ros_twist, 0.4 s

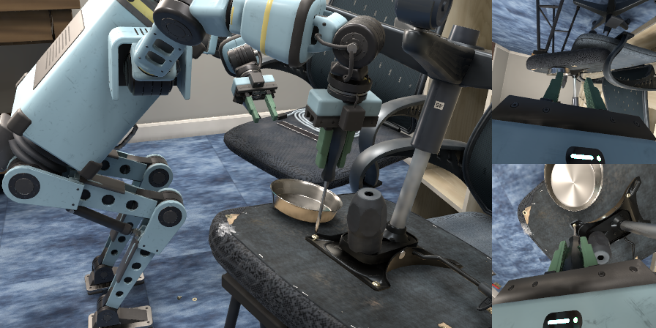R 369 -718 818, -10 8 -99, 99 0 -10, 26. L 419 -227 707, 4 -87 -50, 100 5 0, 40. Camera -22 -1484 1227, 27 86 -44, 96 -29 1

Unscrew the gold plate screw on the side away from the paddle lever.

right_twist: {linear: {x: 0.003, y: 0.001, z: -0.002}, angular: {x: -0.06, y: 0.03, z: -0.56}}
right_gripper: {position: 0.000}
left_twist: {linear: {x: 0.000, y: 0.000, z: 0.000}, angular: {x: 0.00, y: 0.00, z: 0.00}}
left_gripper: {position: 0.040}
